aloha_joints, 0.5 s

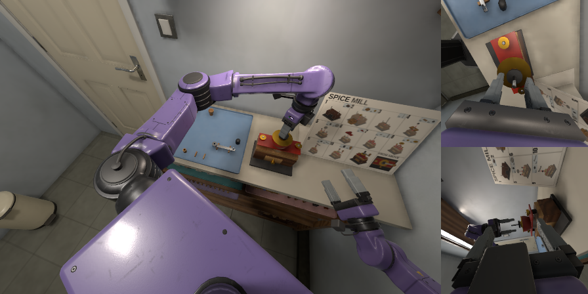R joints 102 72 39 124 96 -41 -93, 490 -147 179, 67 74 0, 0 0 -100, 94. L joints 89 25 97 83 -51 -120 1, 548 76 205, 0 0 -100, 99 -12 0, 45. Torso joints 810. Base. Head 40 58. Camera 104 44 661, 41 34 -85, 64 -77 0
[1.554, 0.430, 1.701, 1.441, -0.892, -2.088, 0.025, 0.48, 1.778, 1.252, 0.689, 2.168, 1.668, -0.709, -1.621, 1.00, 0.810, 0.000, 0.000, 0.000, 0.696, 1.011]

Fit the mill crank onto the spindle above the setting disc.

[1.653, 0.590, 1.680, 1.602, -0.761, -2.134, 0.164, 0.48, 1.781, 1.253, 0.691, 2.172, 1.673, -0.704, -1.627, 1.00, 0.808, 0.000, 0.000, 0.000, 0.696, 1.011]
